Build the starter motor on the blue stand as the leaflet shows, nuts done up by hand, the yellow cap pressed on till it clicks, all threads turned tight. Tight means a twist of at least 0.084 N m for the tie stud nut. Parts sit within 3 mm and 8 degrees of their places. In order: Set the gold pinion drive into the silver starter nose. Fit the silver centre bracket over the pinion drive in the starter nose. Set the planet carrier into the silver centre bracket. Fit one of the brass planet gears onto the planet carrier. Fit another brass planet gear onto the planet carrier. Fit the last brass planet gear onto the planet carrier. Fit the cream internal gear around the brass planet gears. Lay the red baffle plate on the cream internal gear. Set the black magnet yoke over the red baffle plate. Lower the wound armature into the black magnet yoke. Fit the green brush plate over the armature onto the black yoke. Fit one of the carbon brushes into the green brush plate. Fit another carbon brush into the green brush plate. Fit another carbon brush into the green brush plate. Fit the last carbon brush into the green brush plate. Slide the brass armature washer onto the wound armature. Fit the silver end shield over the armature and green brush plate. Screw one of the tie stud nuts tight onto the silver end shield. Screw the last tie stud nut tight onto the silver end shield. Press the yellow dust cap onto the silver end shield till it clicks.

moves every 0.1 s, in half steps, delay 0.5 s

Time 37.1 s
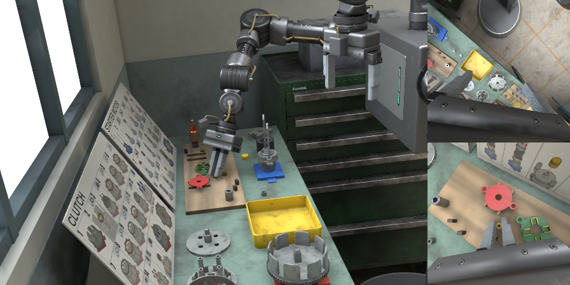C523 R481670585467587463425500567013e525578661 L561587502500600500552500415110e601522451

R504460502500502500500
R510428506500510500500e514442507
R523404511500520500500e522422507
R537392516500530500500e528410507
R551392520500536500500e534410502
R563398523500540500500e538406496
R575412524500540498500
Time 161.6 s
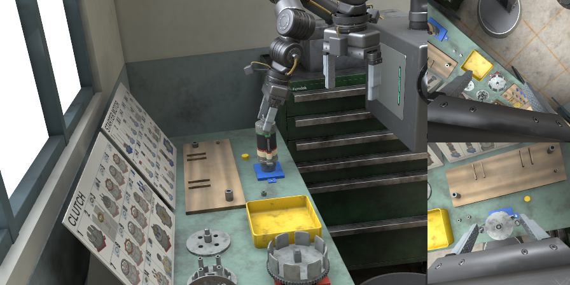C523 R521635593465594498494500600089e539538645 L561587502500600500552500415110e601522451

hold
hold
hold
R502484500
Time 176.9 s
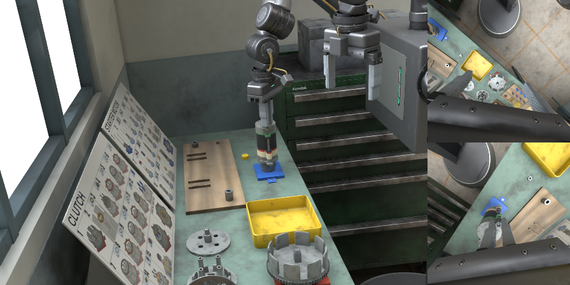C523 R523632583500600500445500417013e547529634 L561587502500600500552500415110e601522451

R498500500500628502500e487514513
R498500500500628502500
R498500500500628500500
R498500500500628500500e486516511
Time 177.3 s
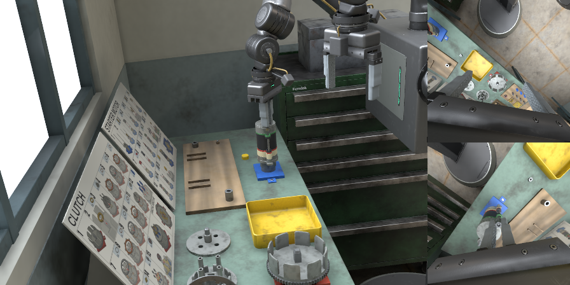C523 R523632583500600501431501427013e545530635 L561587502500600500552500415110e601522451

R498500500500630500500
R500500500500628502500
R500500500500630500500e488516509
R500500500500628500500
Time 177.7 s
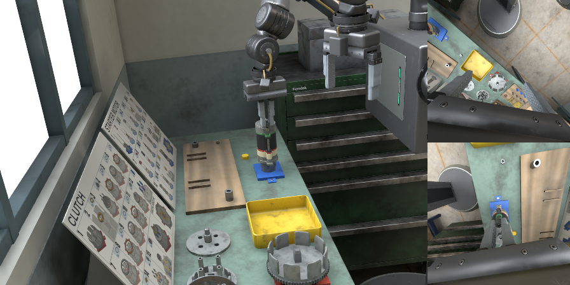C523 R523632583500600500400500504013e542534637 L561587502500600500552500415110e601522451

R500500500500628500500
R500500500500626500500
R500500500500628500500e488516507
R500500500500628500500
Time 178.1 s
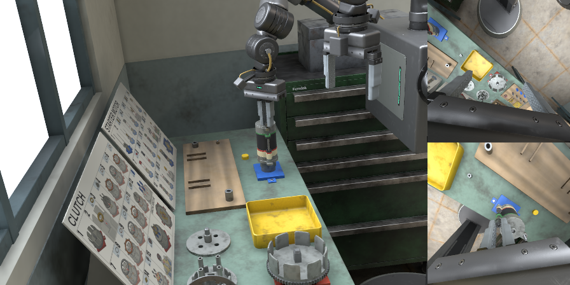C523 R523633583500600500440500580013e540537639 L561587502500600500552500415110e601522451

R500500500500628500500
R500500500500628500500e490516504
R500500500500628500500
R500500500500628500500
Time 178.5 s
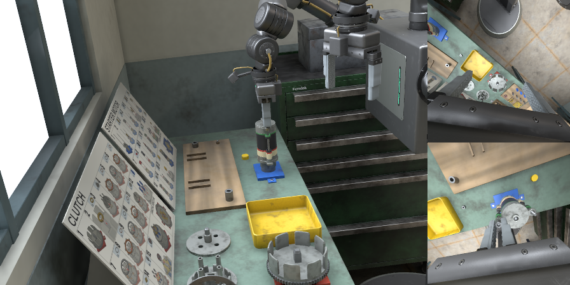C523 R523633583500600500522500598012e537541641 L561587502500600500552500415110e601522451

R500500500500628500500e490516502
R500500500500628498500e498504500
R500500500500630500500e504494498
R498500500500630500500
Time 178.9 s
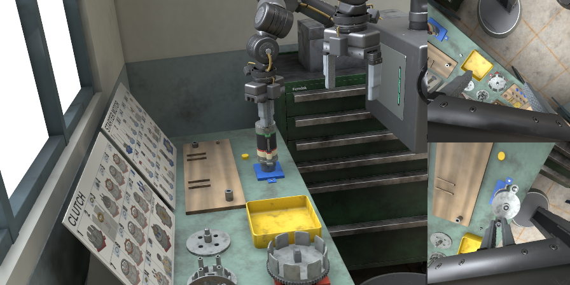C523 R523633583500600500589500546012e535544642 L561587502500600500552500415110e601522451

R498500500500620500500e496506502
R498500500500578500500
R498500500500536500500
hold
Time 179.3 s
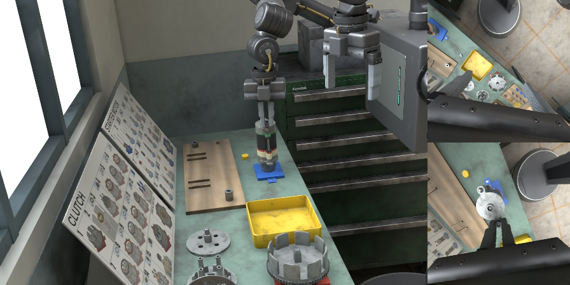C523 R523633583500600500592500462012e534545642 L561587502500600500552500415110e601522451

hold
hold
R498500500498498500510
R498500500500498500507
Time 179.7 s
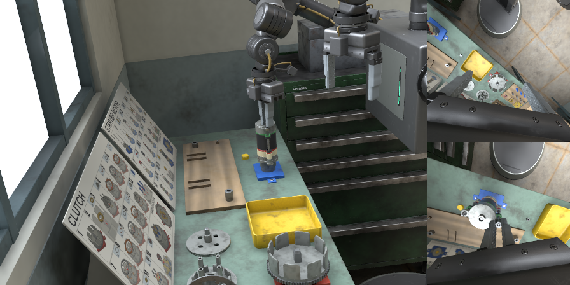C523 R523633583500600500548500412012e534546642 L561587502500600500552500415110e601522451

hold
hold
hold
R502500500
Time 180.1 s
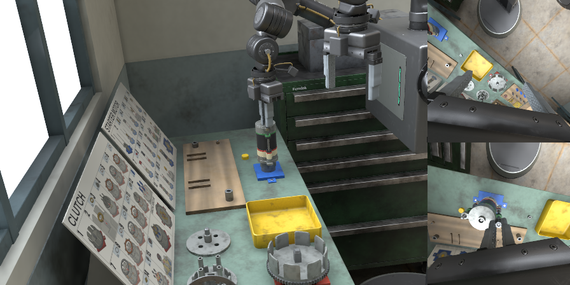C523 R523633583500600500546500411012e534546642 L561587502500600500552500415110e601522451

R502500500498474500500
R500500500498428500500
R500500500500390500500e510484498
R500500500500374500500
R502500500500372500500
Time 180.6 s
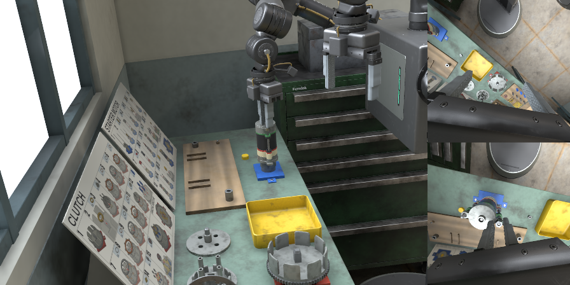C523 R523633583500600501547500412019e534546642 L561587502500600500552500415110e601522451

R500498500500372502500e512480495
R500500500500372502500
R500500500500372500500
R500500500500372500500e512480493
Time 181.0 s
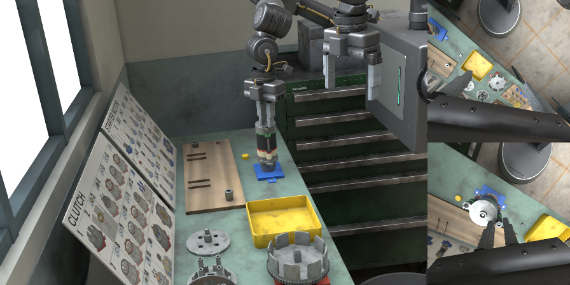C523 R523633583500600500584500446019e535544642 L561587502500600500552500415110e601522451

R500498500500370500500
R500500502500370500500
R500500502500372500500e514482493
R500500500500372500500
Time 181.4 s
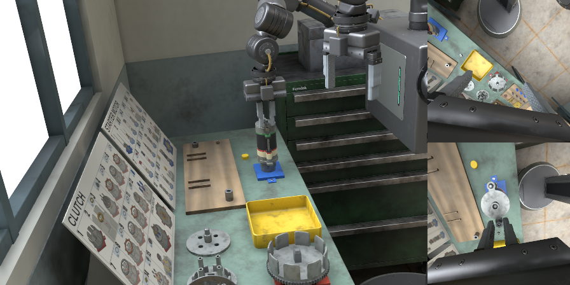C523 R523633583500600500595500530019e537541641 L561587502500600500552500415110e601522451

R500500500500372500500
R500500500500372500500e516482491
R500498500498372500500
R500498500498372500500
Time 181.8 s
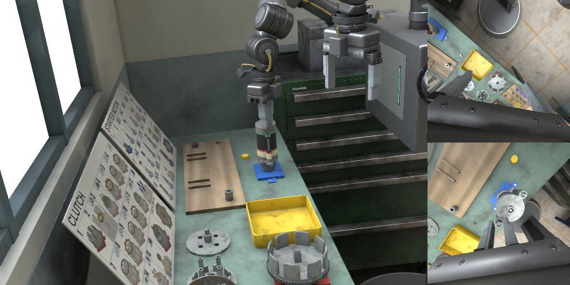C523 R523633583500600500538500593019e539537639 L561587502500600500552500415110e601522451

R502500500500372500500
R500500500500372502500e517480485
R500500500500372500500
R500498500500372500500
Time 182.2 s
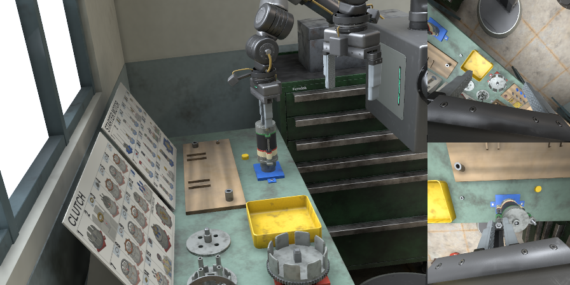C523 R523633583500600501454500589019e542534637 L561587502500600500552500415110e601522451

R500500500500372500500
R500500502500372500500e506494496
R500500502500372500500
R500498500500398500489
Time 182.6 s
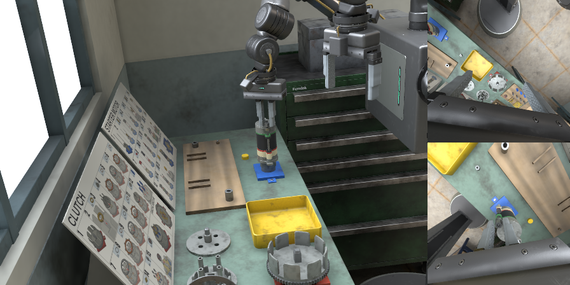C523 R523633583500600500402500521019e545530635 L561587502500600500552500415110e601522451

R500500500500444500500
hold
hold
R500500500500528500500
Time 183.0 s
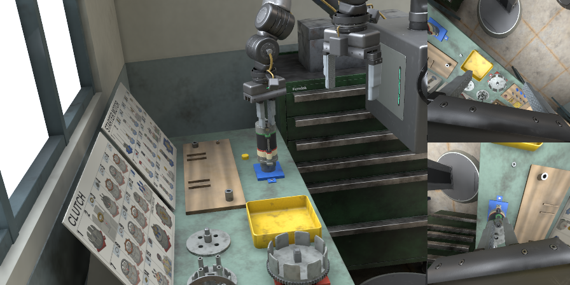C523 R523633583500600500421500439019e547529634 L561587502500600500552500415110e601522451

R500500500500574500495
R500500500500612500500
R500500498500624500500
R500500498498626500500e485516513
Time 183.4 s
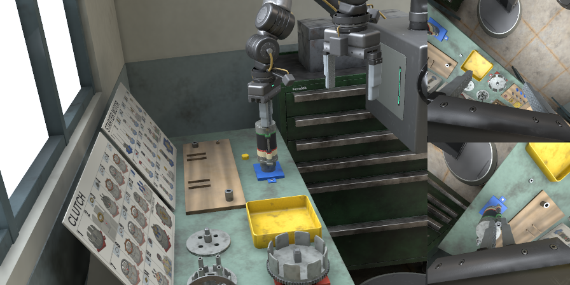C523 R523633584500600500448500415013e547528633 L561587502500600500552500415110e601522451

R500500498498628500500
R500500498500628500500
R498500498500630500500
R498500498500628500500e488516511
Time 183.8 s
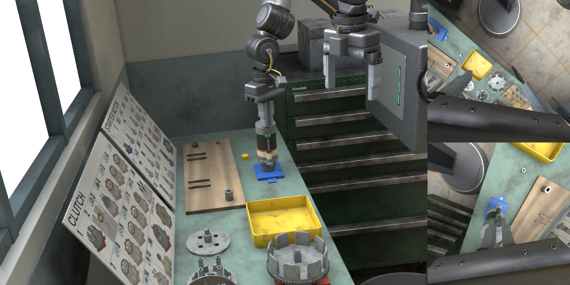C523 R523633584500600501412500453012e545531635 L561587502500600500552500415110e601522451

R498500498500628500500
R498500498500628500500
R498500500500628500500e486516509
R498500500500628502500
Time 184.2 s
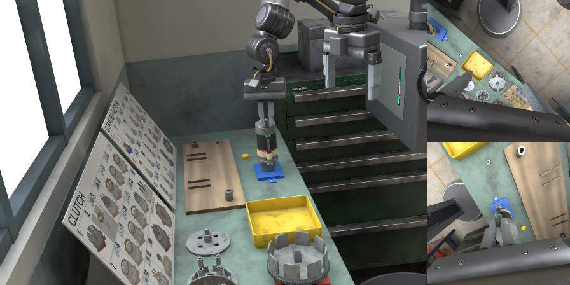C523 R523633584500600501407500537012e542534638 L561587502500600500552500415110e601522451

R498502500500628502500
R498502500500628500500e488516507
R498502500500628500500
R498502500500628500500
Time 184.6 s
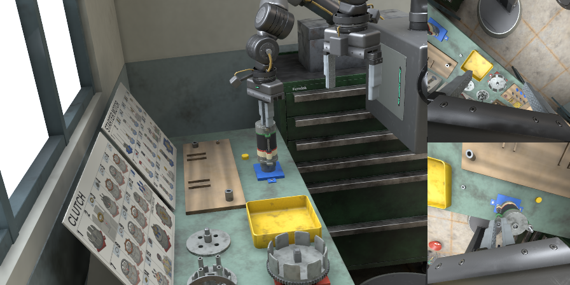C523 R523633583500600500468500595012e539538639 L561587502500600500552500415110e601522451

R498502500500630500500
R498502500500630500500e490516504
R498502502500628500500
R498502502500628500500
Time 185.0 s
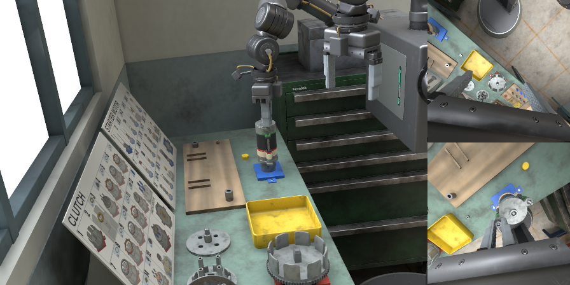C523 R523633583500600500552500585012e537541641 L561587502500600500552500415110e601522451

R498502502500628500500e492516504
R500502502500628500500e502498498
R500502502500628500500e504494498
R500502502500602500500
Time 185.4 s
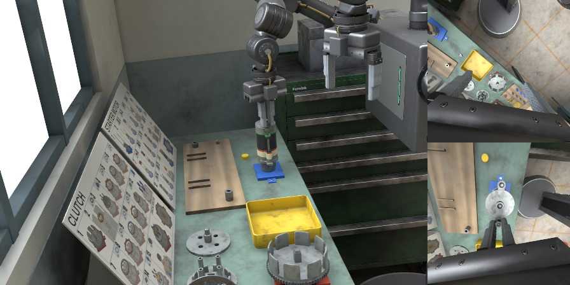C523 R523633583500600500599500514012e535544642 L561587502500600500552500415110e601522451

R500500500500556500500
R500500500500520500500
hold
hold
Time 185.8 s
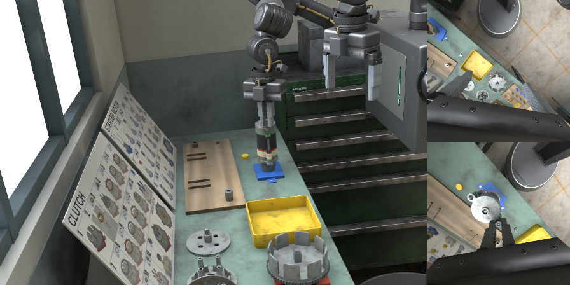C523 R523633583500600500575500434012e534545642 L561587502500600500552500415110e601522451

R500500500500498500510
R500500500500498500507
hold
hold
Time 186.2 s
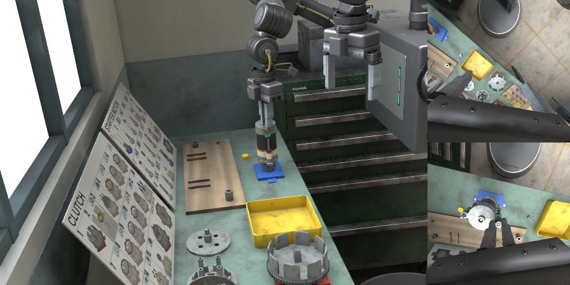C523 R523633583500600500547500411012e534546642 L561587502500600500552500415110e601522451

R500500500500492500500
R500500500500452500500
R500500500500408500500e508486498
R500500502500380500500
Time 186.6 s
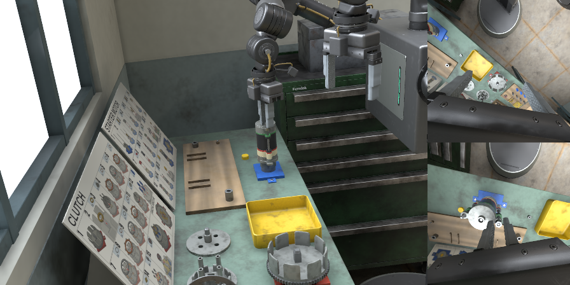C523 R523633583500600500547500412022e534546642 L561587502500600500552500415110e601522451

R502500502500372500500
R502500500500370500500e512480493
R500500500500372500500
R500500500500372500500
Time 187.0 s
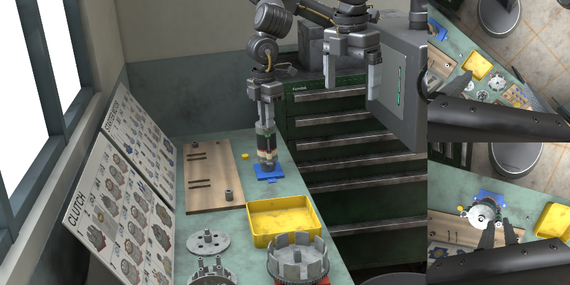C523 R523633583500600500564500423019e534545642 L561587502500600500552500415110e601522451

R500500500500372500500e514482493
R500500500500370500500
R500498500500370500500
R500498500500372500500e514480493
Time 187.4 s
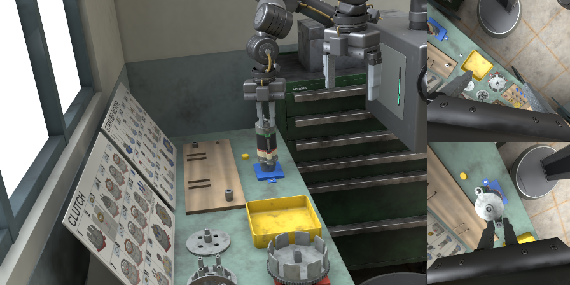C523 R523633583500600500600500498019e536541641 L561587502500600500552500415110e601522451

R500500500498372502500
R500500500498372500500
R500500500500372500500e515482489
R500500500500372500500
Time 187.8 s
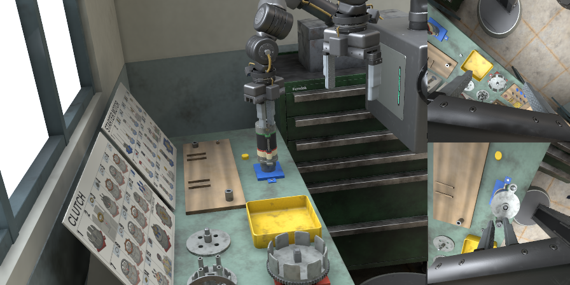C523 R523633583500600500566499575019e539538639 L561587502500600500552500415110e601522451

R500500500500372502500
R500498500500372500500e514482489
R500498500500372500500
R500500500500372500500
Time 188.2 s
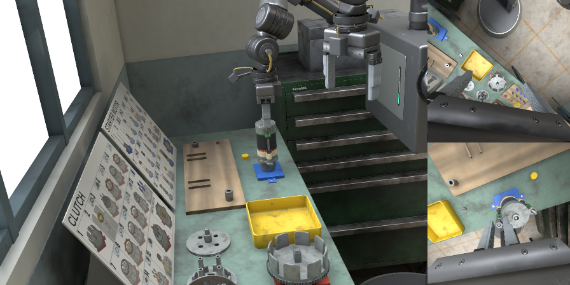C523 R523633583500600500484500599019e541535638 L561587502500600500552500415110e601522451

R500500500500372500500e517482487
R500500502500372500500
R502500500500372500500e506494498
R502500500500372500500
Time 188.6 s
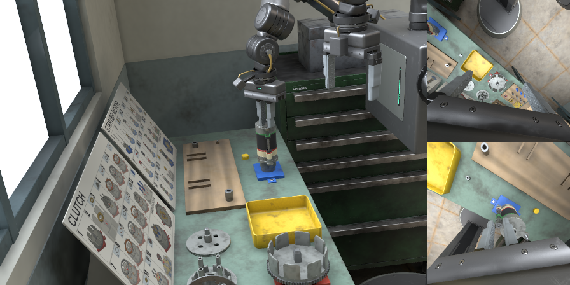C523 R523633583500600500414500551019e544531635 L561587502500600500552500415110e601522451

R500500502500380500489
R498500502500420500500
hold
hold
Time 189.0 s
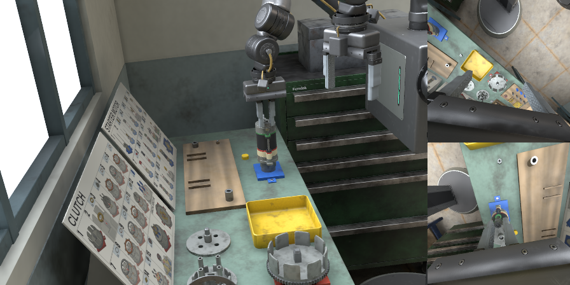C523 R523633583500600501405500468019e547529633 L561587502500600500552500415110e601522451

R500500500500508500500
R500500498500548500495
R500500498498594500500
R500500498498620500500
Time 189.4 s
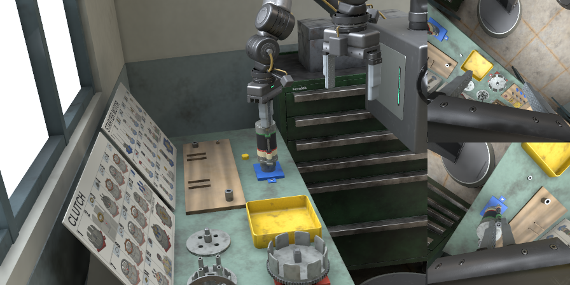C523 R523633584500600500447500415013e548528633 L561587502500600500552500415110e601522451

R500500498498628500500e487514513
R500500498500630500500
R500500498500630500500
R500500498500628500500
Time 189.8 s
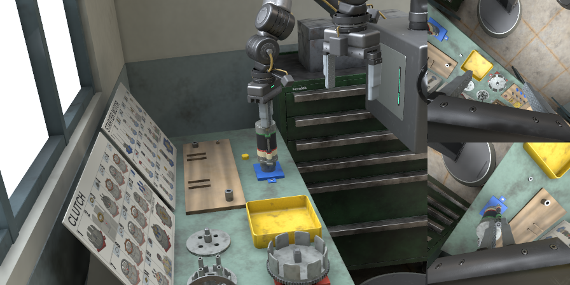C523 R523633584500600501431500427013e546529634 L561587502500600500552500415110e601522451

R498500498498628500500e487516513
R498500498498628500500
R498500498500630500500
R498500498500630500500
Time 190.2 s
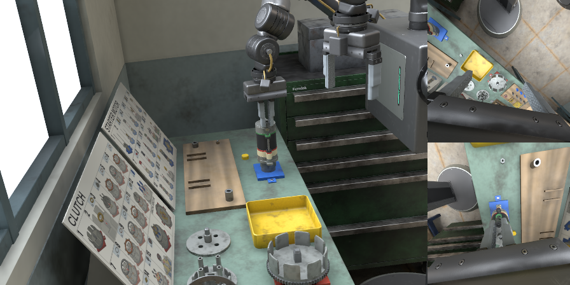C523 R523633584500600501400500505013e543532636 L561587502500600500552500415110e601522451

R498500498500630500500e488516509
R498500500500628502500
R498500500500628502500
R498500500500630500500e488516507
